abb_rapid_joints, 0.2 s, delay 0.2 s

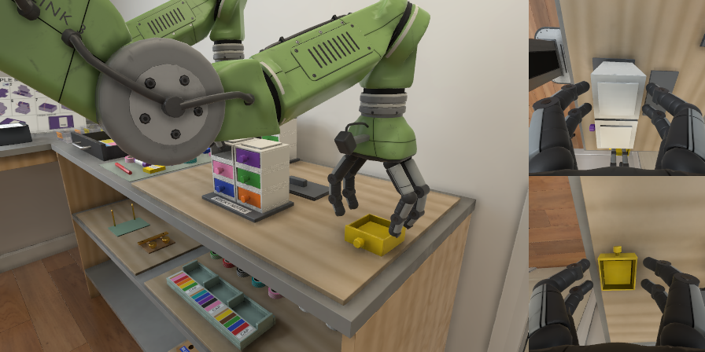R joints 12 -27 66 70 53 -139 -45, 435 -270 63, 1 0 -100, 5 100 0, 75, tips 18 -45 147, 18 45 147, -18 45 147, -18 -46 147. L joints -25 -28 84 59 117 153 -39, 420 38 142, 0 -1 -100, 100 1 0, 80, tips 18 49 147, 18 -47 147, -18 -47 147, -18 48 147. Torso joints 702. Base. Camera 9 -479 275, 66 69 -32, 72 -70 -2
T_ROB_R: MoveAbsJ [11.6,-26.7,65.9,69.7,53.5,-139.1,-45.5], vmax, fine, tool0;
T_ROB_R: g_MoveTo 74.8;
T_ROB_R: Set_thumb [18.4,-45.4,146.6];
T_ROB_R: Set_index [18.4,45.4,146.9];
T_ROB_R: Set_middle [-18.4,45.5,146.8];
T_ROB_R: Set_ring [-18.4,-45.9,146.6];
T_ROB_L: MoveAbsJ [-24.7,-28.2,84.2,59.2,116.6,152.7,-38.5], vmax, fine, tool0;
T_ROB_L: g_MoveTo 79.9;
T_ROB_L: Set_thumb [18.4,49.1,146.9];
T_ROB_L: Set_index [18.4,-46.9,146.6];
T_ROB_L: Set_middle [-18.4,-47.1,147.0];
T_ROB_L: Set_ring [-18.4,48.5,146.9];
Set_torso [702.3];
Set_base [0.0,0.0,0.0];

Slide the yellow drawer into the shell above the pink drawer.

T_ROB_R: MoveAbsJ [11.0,-25.1,62.4,69.5,50.6,-135.8,-47.3], vmax, fine, tool0;
T_ROB_R: g_MoveTo 75.4;
T_ROB_R: Set_thumb [18.4,-45.6,146.6];
T_ROB_R: Set_index [18.4,45.9,146.8];
T_ROB_R: Set_middle [-18.4,46.0,146.8];
T_ROB_R: Set_ring [-18.4,-46.3,146.6];
T_ROB_L: g_MoveTo 81.8;
T_ROB_L: Set_thumb [18.4,48.9,146.9];
T_ROB_L: Set_index [18.4,-49.3,146.6];
T_ROB_L: Set_middle [-18.4,-47.9,146.9];
T_ROB_L: Set_ring [-18.4,49.5,146.9];
Set_base [-0.1,0.0,0.0];
